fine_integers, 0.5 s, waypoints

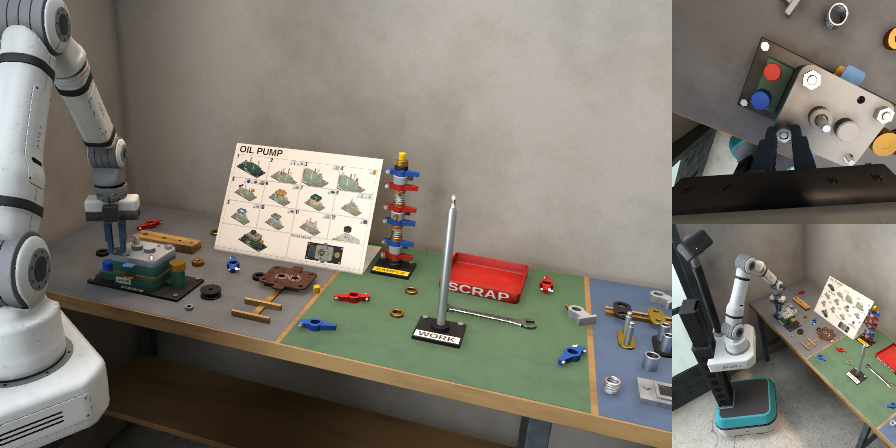R 360 338 899, 0 1 -100, 86 -51 0, 16. Base. Camera -112 -967 1459, 62 70 -35, 76 -65 3
36032,33790,89882,-27250,-15528,-59,1602,0,0,0

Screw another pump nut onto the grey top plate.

36039,33738,89834,-26190,-17255,-41,3102,0,0,0
